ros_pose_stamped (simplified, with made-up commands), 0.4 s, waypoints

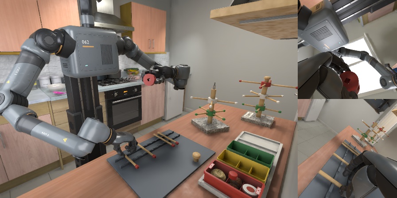R 429 -91 51, 3 19 -98, 15 97 19, 22, tips 17 27 123, 25 66 125, 6 66 124, -13 40 66. L 418 80 349, 25 -95 -17, 93 28 -23, 46, tips 17 -15 123, 26 -77 125, 6 -77 124, -14 -43 56. Base. Camera 872 -457 474, -62 72 -30, 76 65 0
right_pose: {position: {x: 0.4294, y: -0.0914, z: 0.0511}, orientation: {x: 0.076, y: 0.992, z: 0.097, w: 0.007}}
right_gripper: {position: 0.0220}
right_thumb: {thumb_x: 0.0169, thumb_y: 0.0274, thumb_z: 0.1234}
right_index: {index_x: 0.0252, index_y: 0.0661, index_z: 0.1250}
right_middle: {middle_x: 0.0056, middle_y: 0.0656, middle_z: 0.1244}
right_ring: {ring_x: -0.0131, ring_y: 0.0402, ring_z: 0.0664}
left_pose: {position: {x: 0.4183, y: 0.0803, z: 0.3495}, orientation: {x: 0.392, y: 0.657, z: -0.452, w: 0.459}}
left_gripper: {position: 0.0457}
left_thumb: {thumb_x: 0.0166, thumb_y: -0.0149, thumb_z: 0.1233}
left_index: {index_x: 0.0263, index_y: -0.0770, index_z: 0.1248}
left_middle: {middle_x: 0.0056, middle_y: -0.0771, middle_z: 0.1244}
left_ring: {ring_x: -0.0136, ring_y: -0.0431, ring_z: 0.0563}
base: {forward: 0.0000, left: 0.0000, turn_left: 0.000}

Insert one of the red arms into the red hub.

right_pose: {position: {x: 0.4292, y: -0.0929, z: 0.0447}, orientation: {x: 0.076, y: 0.993, z: 0.093, w: 0.009}}
right_gripper: {position: 0.0154}
right_thumb: {thumb_x: 0.0169, thumb_y: 0.0311, thumb_z: 0.1234}
right_index: {index_x: 0.0252, index_y: 0.0621, index_z: 0.1240}
right_middle: {middle_x: 0.0056, middle_y: 0.0622, middle_z: 0.1242}
right_ring: {ring_x: -0.0131, ring_y: 0.0401, ring_z: 0.0665}
left_pose: {position: {x: 0.4182, y: 0.0804, z: 0.3495}, orientation: {x: 0.393, y: 0.656, z: -0.452, w: 0.459}}
left_gripper: {position: 0.0308}
left_thumb: {thumb_x: 0.0209, thumb_y: -0.0559, thumb_z: 0.1103}
left_index: {index_x: 0.0243, index_y: -0.0544, index_z: 0.1197}
left_middle: {middle_x: 0.0056, middle_y: -0.0556, middle_z: 0.1173}
left_ring: {ring_x: -0.0135, ring_y: -0.0432, ring_z: 0.0562}
